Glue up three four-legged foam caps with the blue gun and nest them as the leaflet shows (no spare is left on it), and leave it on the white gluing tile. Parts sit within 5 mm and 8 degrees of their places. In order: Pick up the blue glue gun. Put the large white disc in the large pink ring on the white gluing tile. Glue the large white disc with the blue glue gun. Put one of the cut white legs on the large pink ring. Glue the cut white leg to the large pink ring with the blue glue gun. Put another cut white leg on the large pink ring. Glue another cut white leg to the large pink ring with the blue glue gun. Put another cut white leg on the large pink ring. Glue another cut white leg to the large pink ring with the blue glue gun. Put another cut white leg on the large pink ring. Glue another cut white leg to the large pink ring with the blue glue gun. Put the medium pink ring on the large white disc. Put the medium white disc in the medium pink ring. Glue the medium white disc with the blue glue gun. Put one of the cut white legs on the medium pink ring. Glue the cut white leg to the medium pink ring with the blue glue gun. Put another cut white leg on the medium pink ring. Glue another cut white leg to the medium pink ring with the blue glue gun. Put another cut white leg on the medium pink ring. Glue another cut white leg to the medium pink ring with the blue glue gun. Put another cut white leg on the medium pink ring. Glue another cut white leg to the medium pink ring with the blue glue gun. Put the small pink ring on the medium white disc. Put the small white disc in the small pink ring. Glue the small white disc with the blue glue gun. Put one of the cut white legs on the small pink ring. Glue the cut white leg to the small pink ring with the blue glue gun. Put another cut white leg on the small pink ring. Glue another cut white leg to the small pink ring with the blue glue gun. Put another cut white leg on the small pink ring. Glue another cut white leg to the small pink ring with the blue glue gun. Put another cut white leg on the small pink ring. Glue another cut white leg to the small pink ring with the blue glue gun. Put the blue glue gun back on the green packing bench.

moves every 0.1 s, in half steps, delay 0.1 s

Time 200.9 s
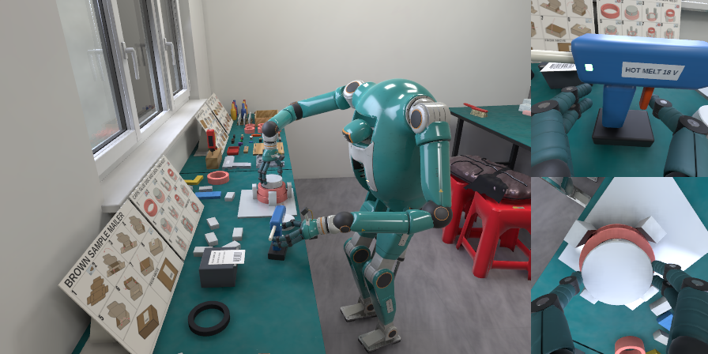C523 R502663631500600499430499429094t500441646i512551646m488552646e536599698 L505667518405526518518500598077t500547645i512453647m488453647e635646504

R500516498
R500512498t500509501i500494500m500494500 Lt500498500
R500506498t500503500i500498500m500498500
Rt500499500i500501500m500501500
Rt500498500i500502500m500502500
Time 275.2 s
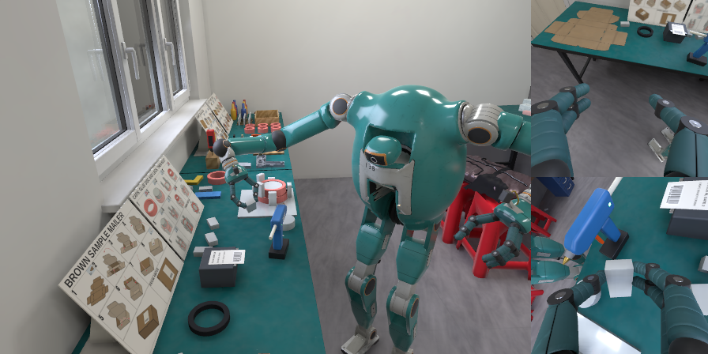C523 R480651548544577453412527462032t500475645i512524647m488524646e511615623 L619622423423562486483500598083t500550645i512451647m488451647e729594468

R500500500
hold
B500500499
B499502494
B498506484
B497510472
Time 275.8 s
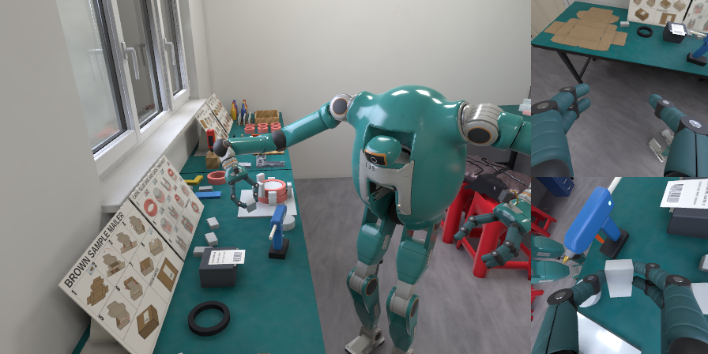C523 R480651549543577453411527463032t500475645i512524647m488524646e512615624 L618622423422562487483500599083t500550645i512451647m488451647e729594467

B496514461
B495518451
B494522442
B494525435
B493527428
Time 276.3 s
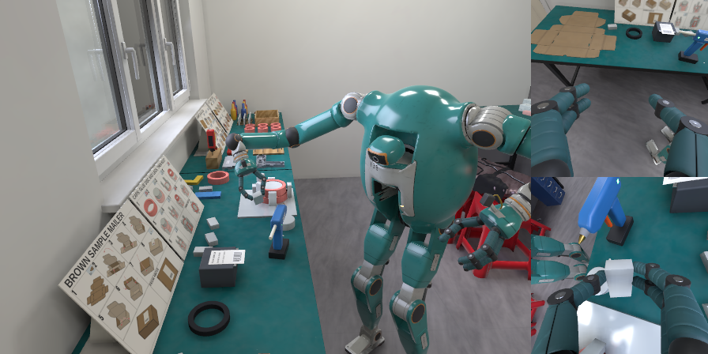C523 R488651567536577447407527477032t500475645i512524647m488524646e530615636 L605622421421562499499500600083t500550645i512451647m488451647e721594448

B493528425
B493529421
B493529420
B493529421
B493528424
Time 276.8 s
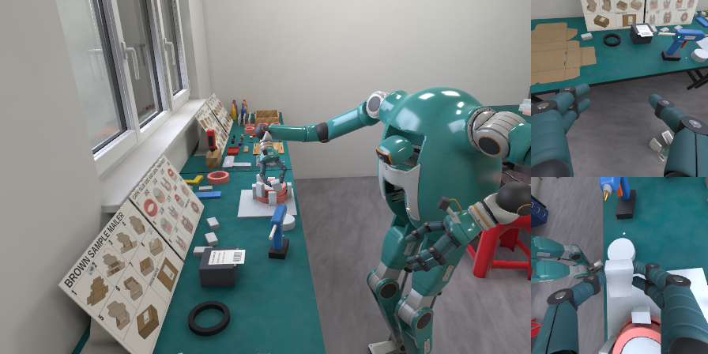C523 R509651596519577439404527504032t500475645i512524647m488524646e569615650 L580622423424562521527500596083t500550645i512451647m488451647e698594416

B494526429
B494524435
B494521442
B495518451
B496515461
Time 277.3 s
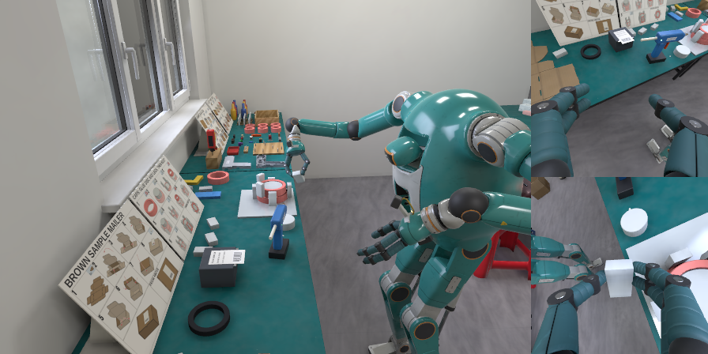C523 R533651616503577436408527528032t500475645i512524647m488524646e606615653 L558622430432562540551500586083t500550645i512451647m488451647e671594394

B497511472
B498506483
hold
hold
hold
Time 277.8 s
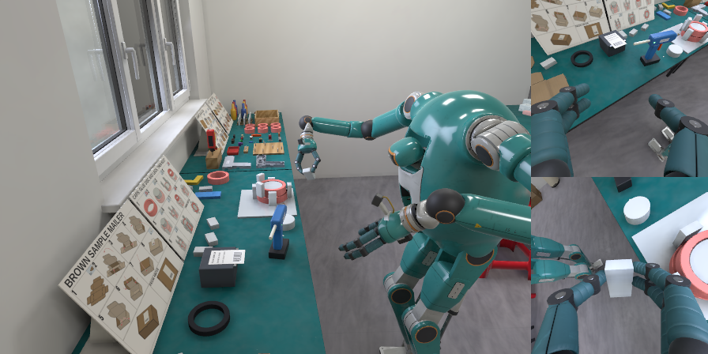C523 R544651621497577436411527537032t500475645i512524647m488524646e619615652 L551622434436562546558500581083t500550645i512451647m488451647e660594387

hold
hold
R488502479494498505500 L495510523500498502500
R475504457487496512500 L487524548500494504500
R462506436478496519500 L478538571503488508500
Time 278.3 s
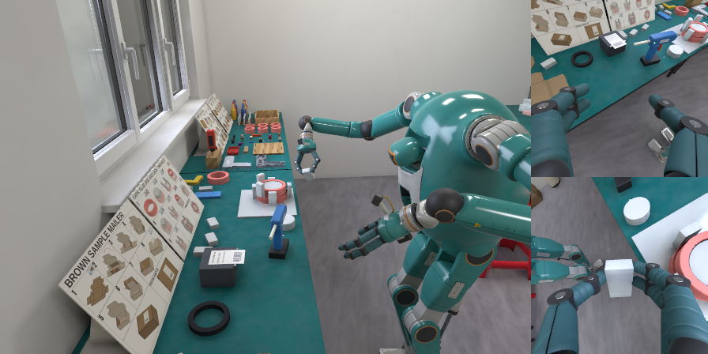C523 R543651620497576435411527536032t500475645i512524647m488524646e618615651 L551623436436561546558500582083t500550645i512451647m488451647e660594387

R452506419470494524500 L472546588505486511500e462570516
R445508404467494528500 L467550600506484515500e455626543
R442508394465496532500i500493498m500495500 L462550605506482517500
R441510390468498534500 L464552609506482517500
R443508392469498532500t500508498i500492498m500494499 L470550610506482515500
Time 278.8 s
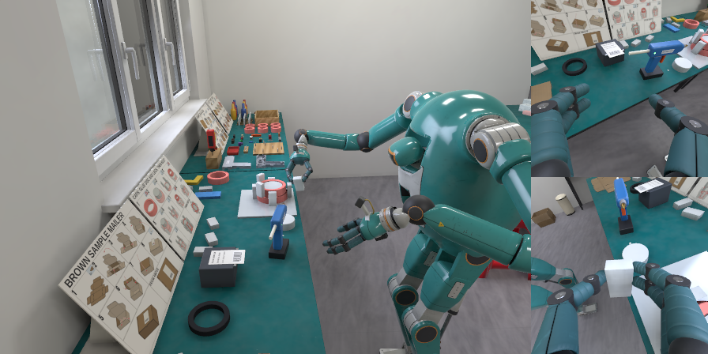C523 R531652599487557419405516526032t500475645i512524647m488524646e612627639 L544633457426554540548502588083t500550645i512451647m488451647e649618396

R450506397475498525500t500509497m500493498 L472550610506482515500
R459506408482500518500t500510497i500491497 L472552610506484515500
R470504429491502511500t500508498i500493498m500494499 L468554608506484515500e505584648
R482502452t500507498i500494498m500495499 L464554607506484515500e507564650
R491500475 L460554605506484515500e507546652
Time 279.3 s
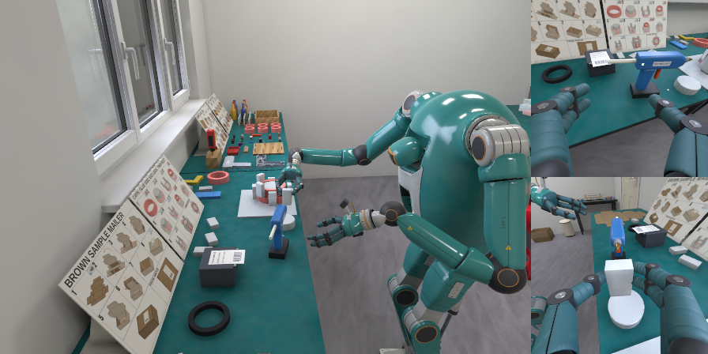C523 R518654572478533408403500523031t500475645i512524647m488524647e605635622 L535647486414540530534502594083t500550645i512451647m488451647e645650433

L457552602506486515500e505528650
L456548590506488513500e497512635
L456544575503492510500
L460534553
L467524532500498502500
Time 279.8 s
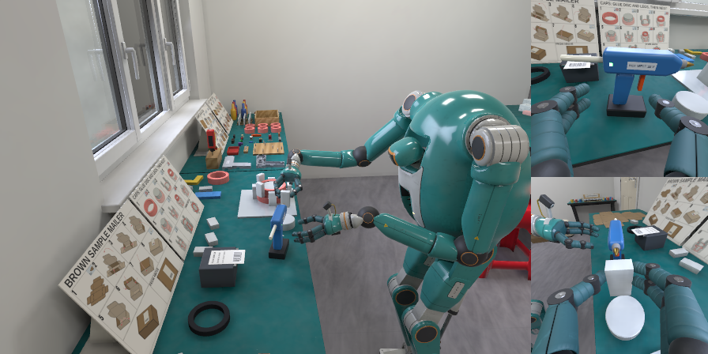C523 R516654567477533408403499524032t500475645i512524647m488524647e604636620 L522661515406526520521500598083t500550645i512451647m488451647e644657470

L481514512
hold
hold
hold
hold
hold
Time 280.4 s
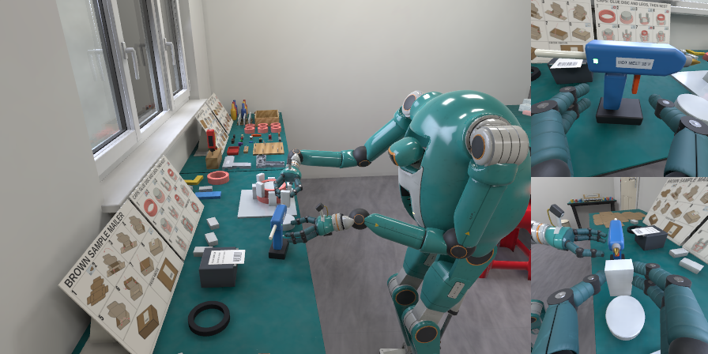C523 R516654567477533408403499524032t500475645i512524647m488524647e604636620 L518665519405525520520500598083t500550645i512451647m488451647e641656476

L500500498
hold
L500500498
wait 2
R498488486502500500500 L485506508e480498500
R497474472504500500500 L469510514t500496500i500503500m500503500e464496506
R496470466504500500500 L463510514500498498500t500499500i500501500m500501500e463494512
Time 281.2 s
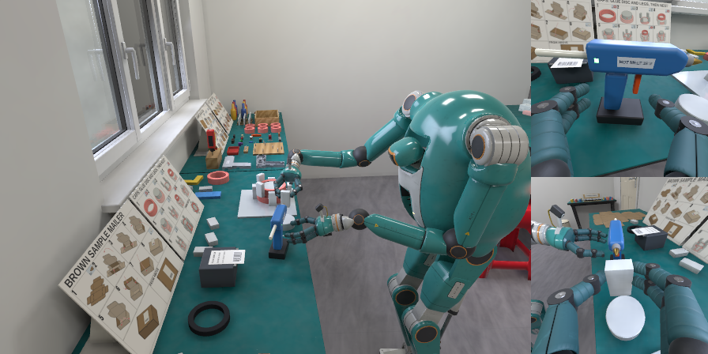C523 R516653566477533408403499524032t500475645i512524647m488524647e604636620 L517665519405526520520500598083t500550645i512451647m488451647e640656476

R498476468504500500500 L467512510t500496500i500503500m500503500e469494514
R497484472 L473508507t500501500i500500499m500501500e475494511
R495492476 L476506503i500500499m500501500
R496498484 L482504498i500499500m500499500
L487502493
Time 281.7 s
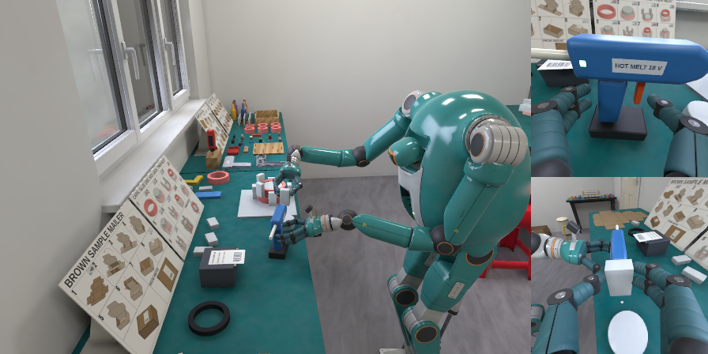C523 R515648559477536409403498523032t500475645i512524647m488524647e602635619 L509667522405526519519500598078t500548645i512453646m488453647e632654479

L493504493
hold
hold
L500498500t500495500i500504500m500504500
Li500505500m500505500
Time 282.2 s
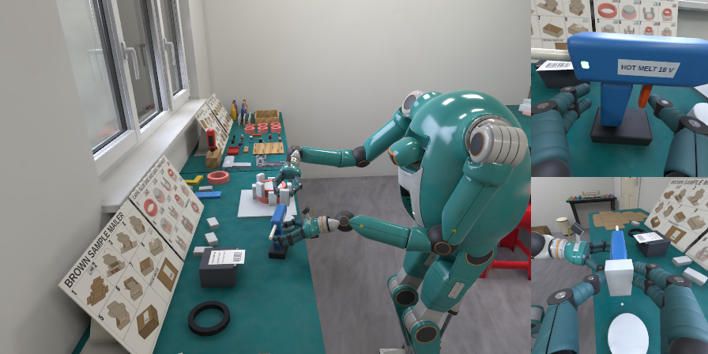C523 R515648557477536409403498523032t500475645i512524647m488524647e602635618 L506668521405526519520500598080t500549645i512452647m488452647e630654478

Lt500495500i500505500m500505500
Lt500502500i500505500m500505500
Li500505500m500505500
Li500505500m500505500
Li500505500m500505500
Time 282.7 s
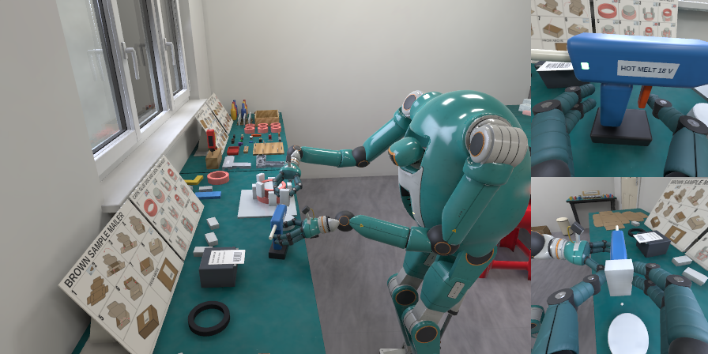C523 R515648557477536409403498524032t500475645i512524647m488524647e602635618 L506668521405526519520500598071t500547645i512459647m488459647e630654478

Li500505500m500505500
Li500505500m500505500
Li500505500m500505500
Li500505500m500505500
Li500505500m500505500
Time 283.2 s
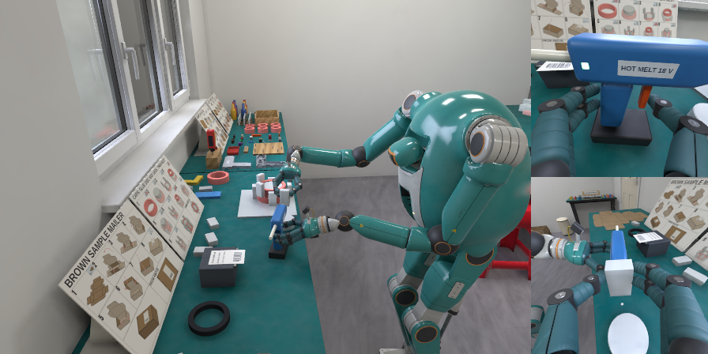C523 R515648557477536409403498524032t500475645i512524647m488524647e602635618 L506668521405526519520500598065t500548645i512466647m488466647e630654478

Li500505500m500501500
Li500505500
Li500501500
Lt500492500i500505499m500506499
Lt500482499i500512497m500513497
Lt500472496i500519495m500520495
Lt500474495i500521494m500522494
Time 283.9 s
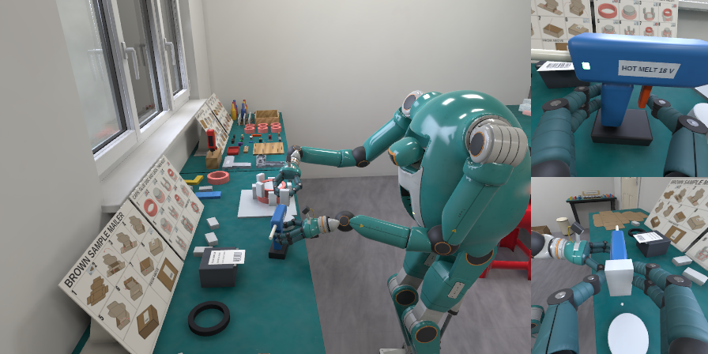C523 R515648557477536409403498524032t500475645i512524647m488524647e602635618 L506668521405526519519500598057t500543645i512470647m488468647e630654478

Lt500475494i500525493m500526493
Li500525492
Lt500475494m500525493
Lt500475493i500524492
Lt500481496i500518495m500518495
Lt500493499i500506499m500506499
Lt500501500i500499500m500499500
Lt500502500i500498500m500498500
Lt500503500i500497500m500497500
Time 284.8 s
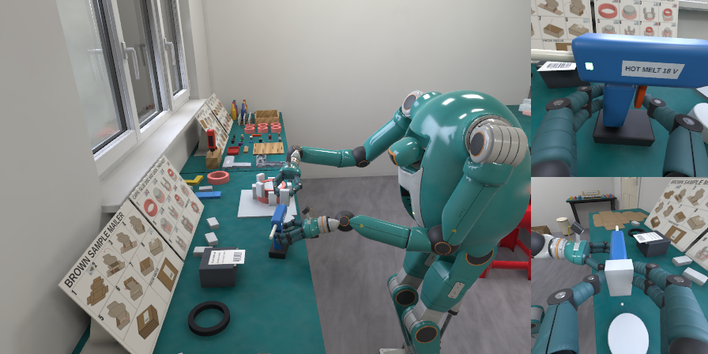C523 R515648557477536409403498524032t500475645i512524647m488524647e602635618 L506668521405527519519500598052t500540645i512472647m488470647e630654478

Lt500501500i500498500m500498500
Lt500509500i500483500m500485500
Lt500511500i500479499m500481499
Lt500510499i500483499m500486499
Lt500503500i500494500m500495500
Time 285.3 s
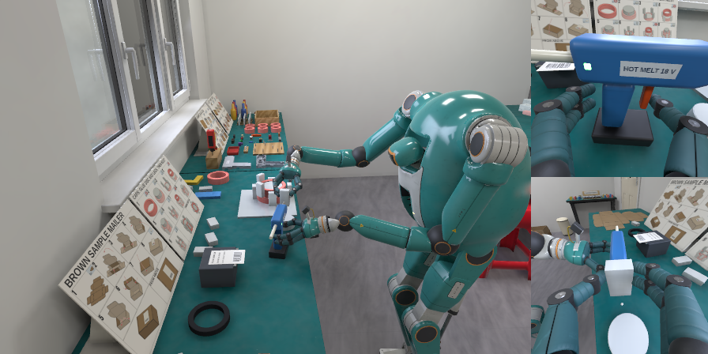C523 R515648558477536409403498524032t500475645i512524647m488524647e602635618 L506668521405526519520500598075t500550645i512459647m488458647e630654478

Lt500496500
Lt500493500i500502500
R500500504 Lm500501500
R507500525502500498500 Lt500497500
R512500551504502498500i500495499m500494498
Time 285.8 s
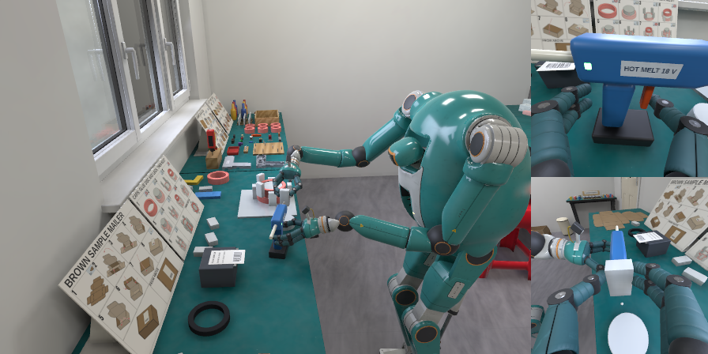C523 R515648558478536409403498523032t500475645i512524647m488524647e602635618 L506668521405526519520500598078t500549645i512453646m488453647e630654478

R513500565506512495500
R516500567509524491500
R513502559515538486500
R512502549518548484500 Lt500498501
R511504547518560484500
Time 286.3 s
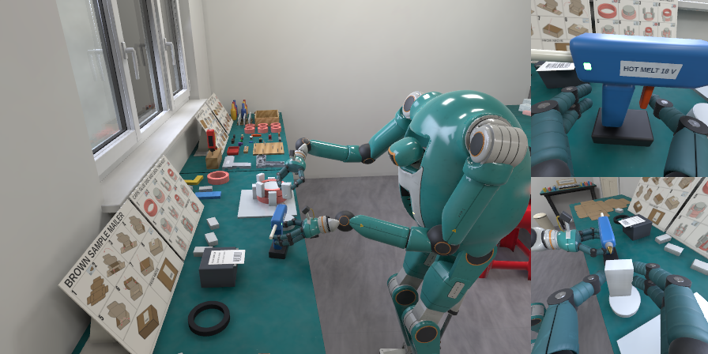C523 R518648575462547420410503544032t500475645i512524647m488524647e611635628 L506668521405526519520500598078t500548645i512454646m488453647e630654478

R509504547519570486500
R510506549517578488500e554524500
R508506549513582490500e543538467 Lt500499500
R506510550510588497500
R504510550510588503500t500508498i500493499m500493498
